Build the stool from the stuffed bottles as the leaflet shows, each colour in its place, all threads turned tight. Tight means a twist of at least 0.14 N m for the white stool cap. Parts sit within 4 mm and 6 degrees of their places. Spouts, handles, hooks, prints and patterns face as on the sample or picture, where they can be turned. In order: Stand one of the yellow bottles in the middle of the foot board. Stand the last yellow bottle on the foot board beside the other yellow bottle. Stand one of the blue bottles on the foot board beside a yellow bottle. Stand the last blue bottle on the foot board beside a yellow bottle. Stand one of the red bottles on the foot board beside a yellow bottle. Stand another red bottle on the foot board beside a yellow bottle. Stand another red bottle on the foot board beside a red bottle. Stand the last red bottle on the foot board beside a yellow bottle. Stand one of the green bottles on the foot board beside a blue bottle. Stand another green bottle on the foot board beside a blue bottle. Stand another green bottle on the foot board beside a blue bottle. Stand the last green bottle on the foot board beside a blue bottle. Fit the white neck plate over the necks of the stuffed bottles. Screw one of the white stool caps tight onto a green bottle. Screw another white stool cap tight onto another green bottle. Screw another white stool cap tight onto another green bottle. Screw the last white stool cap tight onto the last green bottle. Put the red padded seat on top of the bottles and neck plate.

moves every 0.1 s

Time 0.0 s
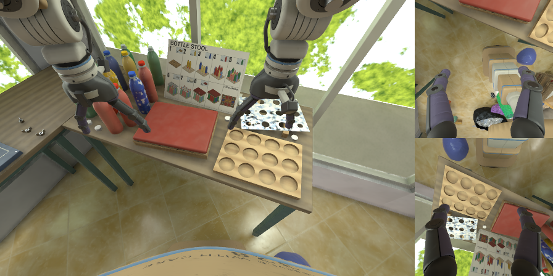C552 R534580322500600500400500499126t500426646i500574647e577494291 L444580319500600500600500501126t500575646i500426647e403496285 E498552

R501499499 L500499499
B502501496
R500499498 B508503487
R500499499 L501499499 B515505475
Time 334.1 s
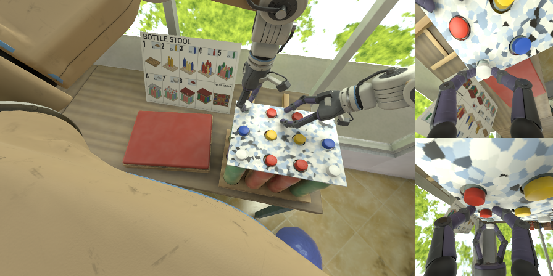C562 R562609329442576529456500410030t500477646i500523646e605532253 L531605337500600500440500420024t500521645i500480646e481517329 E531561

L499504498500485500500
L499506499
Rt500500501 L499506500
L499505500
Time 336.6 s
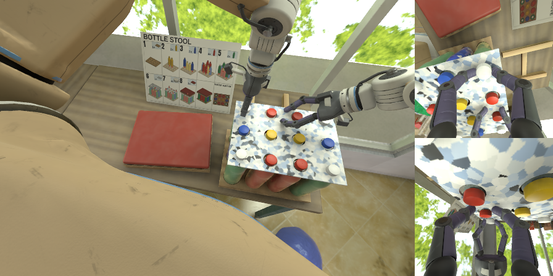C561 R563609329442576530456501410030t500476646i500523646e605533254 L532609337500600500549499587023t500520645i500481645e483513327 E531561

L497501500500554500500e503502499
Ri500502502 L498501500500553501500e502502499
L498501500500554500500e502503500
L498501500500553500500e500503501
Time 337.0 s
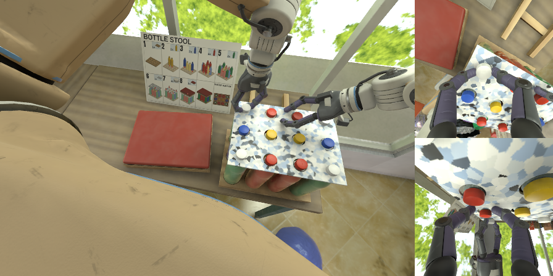C561 R563609329442576529456501410029t500476646i500522647e605533254 L532609337500600500597500524023t500520645i500480645e483513326 E531561

L497501500501553500500e501502500
L498501500500552500500e501502500
L498501500500553500500e502503500
Rt500500499i500503501 L498501500500554500500e502503500
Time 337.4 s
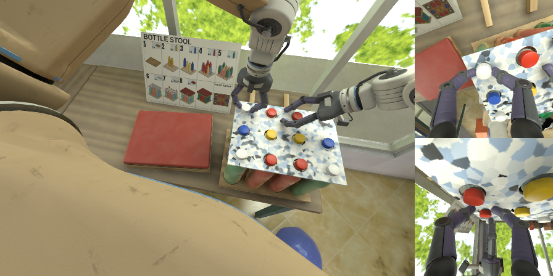C561 R563609329442576529456501410029t500476646i500522647e605533254 L532609337500600500585500447023t500520645i500481645e483513327 E531561

L498501500500553500500e502503500
L499501500500554500500e503503499
Rt500501500i500504502 L499501500500554500500t500484494i500522491
Rt500500501i500501501 L499501500500553500500t500495498i500508498
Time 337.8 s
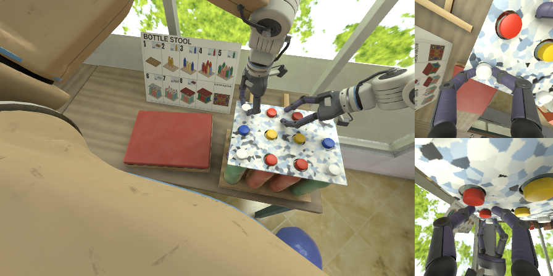C561 R563609329442576529456500410030t500476645i500522646e605533254 L532609337500600500521500402023t500521645i500481645e483512326 E531561

Rt500503499i500495499 L499501499500550500500t500501500i500499500
Rt500507498i500489497 L499499499500531500500t500503500i500497500
Rt500506498i500490497 L499498499t500505500i500495500
Ri500494499 L499498499500502500500t500506500i500493500
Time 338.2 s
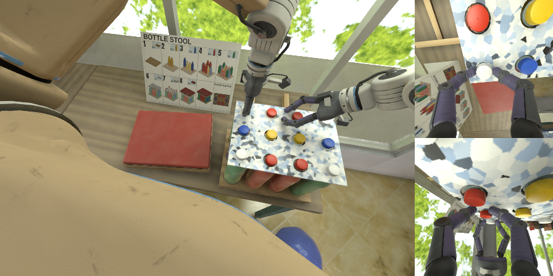C561 R563610329442576530456501410019t500479644i500514644e605533254 L532609337500600500473500404030t500525645i500477646e484509324 E531561

Rt500497502i500509503 L499497499500499500500t500506501i500494501
Rt500496503i500510503 L499497498500492500500t500503501
Rt500496503i500510503 L499498498501482500500
Rt500496503i500509503 L499499499501468500500t500499500
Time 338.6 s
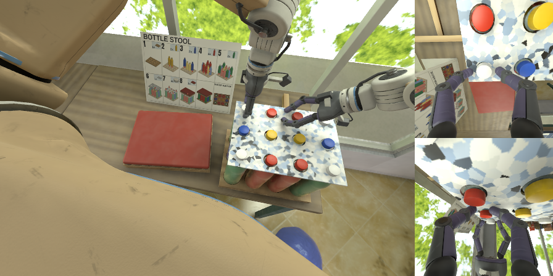C561 R563610329442576530456502410023t500478645i500518645e606533254 L532609337500600500486500401041t500530646i500472647e484509324 E531561

Rt500496502i500509502 L499499500500456500500
Ri500509502 L499499500500451499500
Rt500495502i500509502 L499500500500450499500
L499499499500451500500
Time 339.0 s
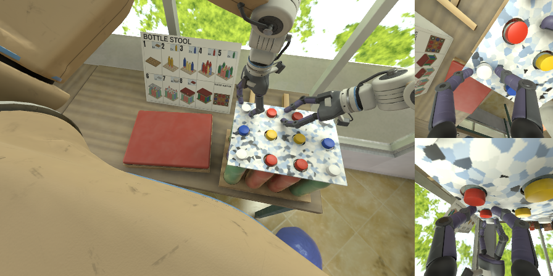C561 R563609329442576530456501410027t500478646i500522646e606533254 L532609337500600500554500416040t500529646i500472647e482513327 E531561

Ri500508502 L499499499500452500500
Rt500494501 L499499499500450500500
Ri500507502 L499499500500450500500
Rt500494501 L499499499500450500500
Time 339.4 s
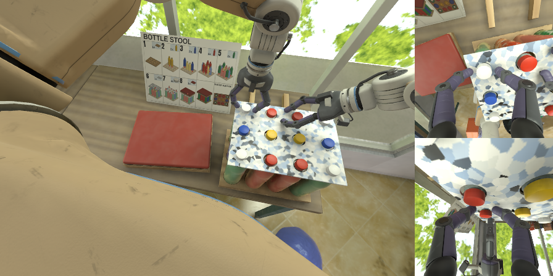C561 R563609329442576530456501410029t500478646i500523646e606533254 L532609337500600500594500465040t500529646i500472647e482518329 E531561

L498499499500451500500
Ri500507503 L498499499500451500500e502505500
Rt500494502 L499499499500450500500e503499498
L500499499500452500500
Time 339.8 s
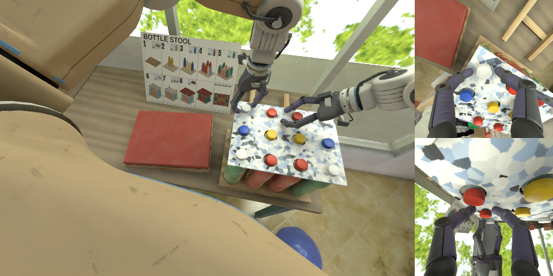C561 R563610329442576529456501410029t500477646i500522646e606533254 L532609337500600500588500548040t500529646i500472647e481520330 E531561

L499499499500452500500e502502499
Ri500508503 L498499499500451500500e502498498
L499499499500450500500
Rt500494501 L499499499500451500500e502501499
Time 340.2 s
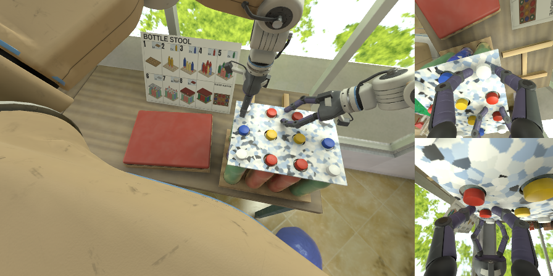C561 R563609329442576529456501410029t500476646i500522647e606532254 L532609337500600500532500595040t500529646i500472647e481520330 E531561

L499499500500450500500
Rt500495501i500509502 L499499499501451500500e503500498
L498500499500451500500e500497499
Rt500497501 L499498499500451499500
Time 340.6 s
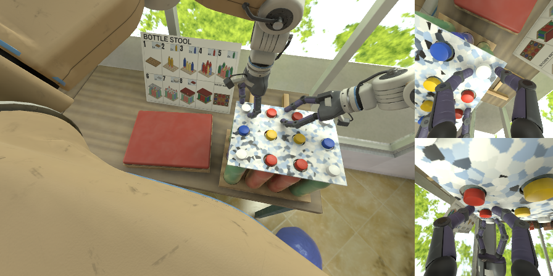C561 R563609329442576529456501410031t500475646i500523646e605533254 L532609337500600500459500591040t500529646i500472647e482520329 E531561

L499499500500450500500e502502499
Rt500497501 L499499499500450500500e503500498
Rt500498501 L499498499500450500500e501500499
L498499499500450500500e500501500
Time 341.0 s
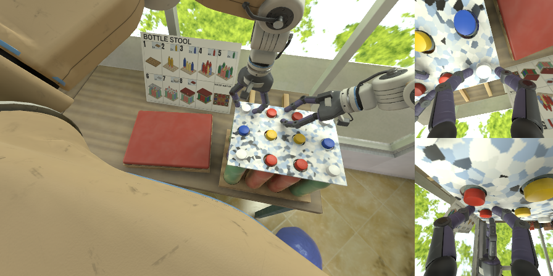C561 R563609329442576529456501410031t500475646i500523646e606533254 L532609337500600500411500546040t500529646i500472647e482520329 E531561

L499499499500451499500e501502500
Rt500498501i500508503 L499499499500452499500e501502500
L498499499500451500500e502501499
Rt500498501 L499499499500450500500e502502499
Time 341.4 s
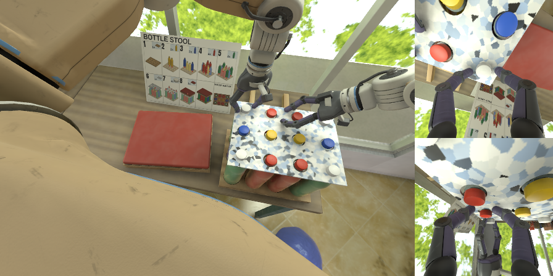C561 R563609329442576529456501410031t500475646i500523647e606533254 L532609337500600500406500465040t500529646i500472647e481520330 E531561

L499499499500451500500
Rt500499501 L499499499500450500500e500506501
Rt500499500 L499499500500453500500
L499499500500471500500
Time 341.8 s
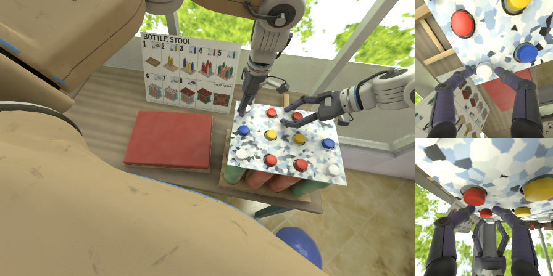C561 R563609329442576529456501410031t500476647i500523647e605533254 L532609337500600500454500411040t500529646i500472647e481523330 E531561

Rt500499500
hold
hold
Ri500508502 L498499498t500495500i500505500
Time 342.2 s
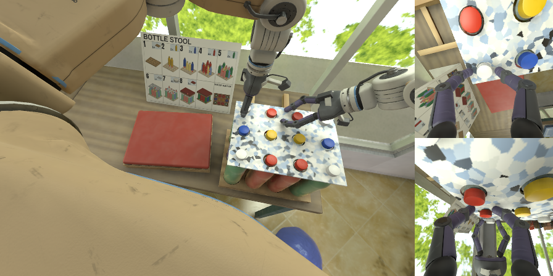C561 R563609329442576529456500410031t500476646i500523647e605533254 L532609337500600500462500408040t500529646i500472647e481523330 E531561

Rt500500501 L497499497
Rt500501500 Lt500495500i500505500
Lt500495500i500505500
Ri500507502 Lt500495500i500505500
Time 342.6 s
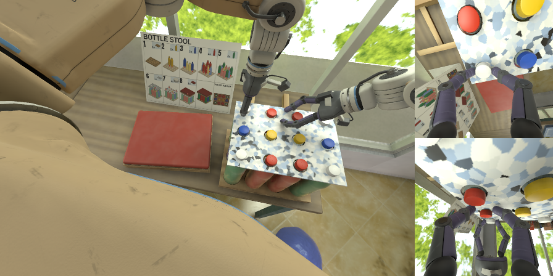C561 R563609329442576529456501410031t500476646i500524647e605533254 L531609337500600500461500408028t500522646i500477647e481523330 E531561

Lt500495500i500500499
Lt500490496i500516494
Lt500479491i500532486
Ri500506502 Lt500471485i500542477
L499499499500503499500
L499499499500521500500t500471485i500541477
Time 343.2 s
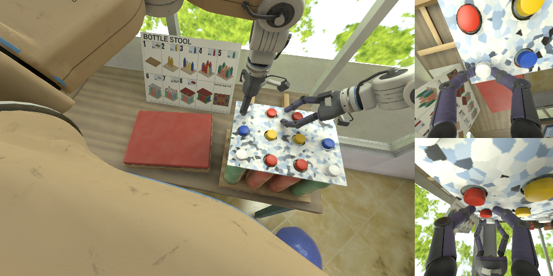C562 R563609329442576529456500410031t500476646i500524647e605533254 L531609337500600500461500408023t500519646i500480646e480523331 E531561

L499500499500541500500
L500500498500550500500
Ri500505502 L499500498500552500500
L499500498500552500500e503488495
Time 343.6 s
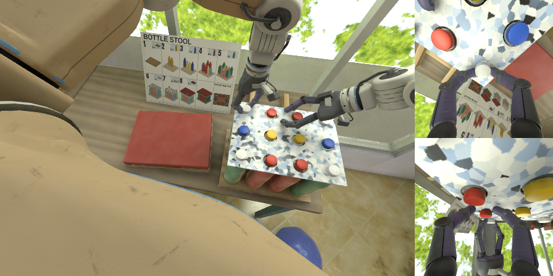C561 R563609329442576529456500410031t500476646i500524646e605533254 L531609337500600501410500456022t500519645i500479646e481520330 E531561

L499500498500552500500
L499500498500553501500
L499500498500551501500
Ri500504502 L498500498500552500500
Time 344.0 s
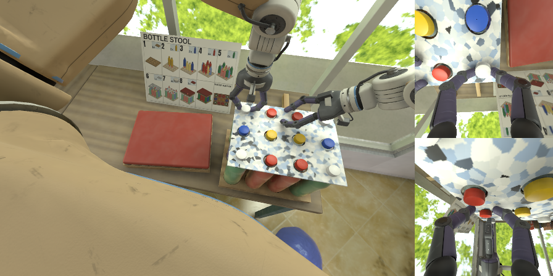C561 R563609329442576529456500410031t500476646i500524647e605532254 L531609337500600501405500533022t500519645i500479646e482515328 E531561

L498500498500552500500
L498500498500552501500
Ri500503502 L498500499500552501500e504502498
L497500499500552501500
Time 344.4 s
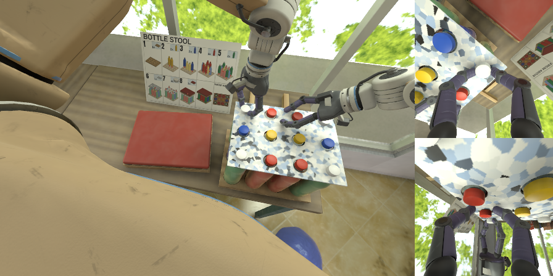C561 R562609329442576529456500410031t500477646i500524647e605533254 L532609337500600500457500590022t500519645i500479646e482513327 E531561

L497500499500552501500e502502499
Ri500502502 L497500499500552501500e502504500
L497500500500552500500e501504501
L496500500500553500500e501502500
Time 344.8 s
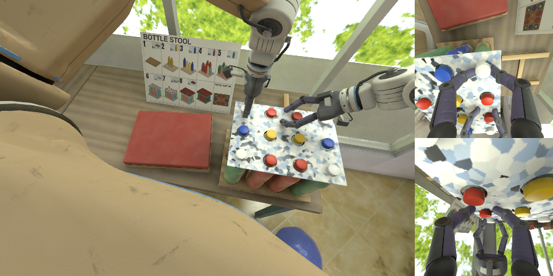C561 R562609329442576529456500410031t500476646i500524647e605533254 L532609337500600500534500594023t500519645i500479646e482513327 E531561

Ri500502502 L496500500501552500500e501502500
L497500501501551500500e502503500
L497501501500551501500e502504500
L497501501500551501500
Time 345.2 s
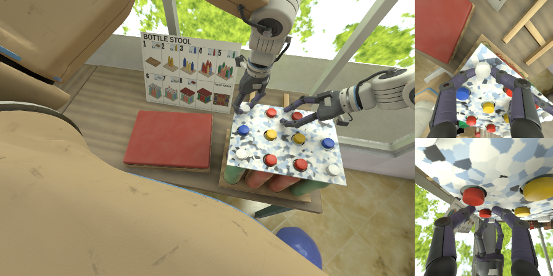C561 R562609329442576529456500410030t500476646i500523647e605533254 L532609337500600500591500541023t500519645i500479646e483513327 E531561

L497501501501552500500e501500499
L497501501501551500500e500503501
Rt500501500 L497501501500552500500e501504501
L498501501500553500500e502503500
